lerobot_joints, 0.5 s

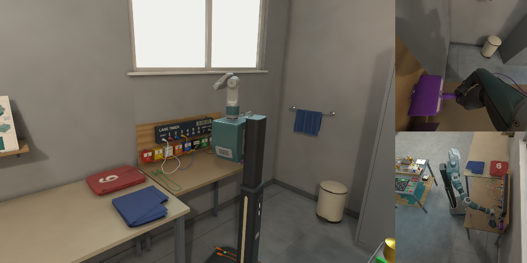R joints 79 70 -101 54 -112 62 -50, 515 -688 879, 47 -2 -89, -53 -81 -26, 0, tips 11 35 125, 24 49 125, 6 48 125, -10 41 62, -21 40 57. Torso joints 706. Base. Camera -601 1144 1556, 59 -76 -26, -79 -61 0
{"j1.pos": 79.2, "j2.pos": 70.4, "j3.pos": -101.3, "j4.pos": 54.4, "j5.pos": -112.0, "j6.pos": 61.6, "j7.pos": -50.1, "grip.pos": 0, "thumb_x.pos": 11.0, "thumb_y.pos": 35.4, "thumb_z.pos": 124.8, "index_x.pos": 23.6, "index_y.pos": 48.5, "index_z.pos": 125.0, "middle_x.pos": 6.5, "middle_y.pos": 48.3, "middle_z.pos": 124.9, "ring_x.pos": -9.8, "ring_y.pos": 40.9, "ring_z.pos": 62.4, "little_x.pos": -21.0, "little_y.pos": 40.1, "little_z.pos": 56.6, "t1.pos": 706.4, "forward.pos": 0.0, "left.pos": 0.0, "turn_left.pos": 0.0}

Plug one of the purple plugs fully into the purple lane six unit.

{"j1.pos": 79.6, "j2.pos": 73.1, "j3.pos": -101.0, "j4.pos": 58.1, "j5.pos": -113.2, "j6.pos": 61.2, "j7.pos": -49.3, "grip.pos": 30, "thumb_x.pos": 15.0, "thumb_y.pos": 24.4, "thumb_z.pos": 124.2, "index_x.pos": 23.9, "index_y.pos": 69.5, "index_z.pos": 125.4, "middle_x.pos": 6.6, "middle_y.pos": 69.7, "middle_z.pos": 125.2, "ring_x.pos": -9.8, "ring_y.pos": 40.4, "ring_z.pos": 64.9, "little_x.pos": -21.0, "little_y.pos": 39.6, "little_z.pos": 59.1, "t1.pos": 706.4, "forward.pos": 0.7, "left.pos": -0.2, "turn_left.pos": 0.3}
